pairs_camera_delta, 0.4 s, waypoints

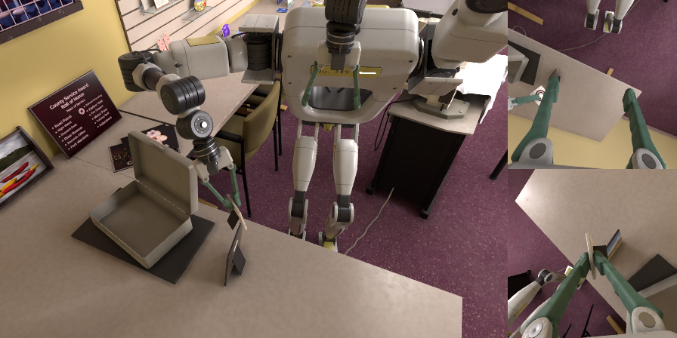R -60 99 943, 37 84 39, -86 47 -19, 5. L 209 -182 899, 3 72 69, 99 9 -13, 124. Camera 1035, -3 -72 -69

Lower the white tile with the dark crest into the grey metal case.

R: position x=-135 y=-14 z=+60 rotation rx=+0.7 ry=+2.4 rz=+2.4 grip=-4 | L: position x=+0 y=+0 z=+0
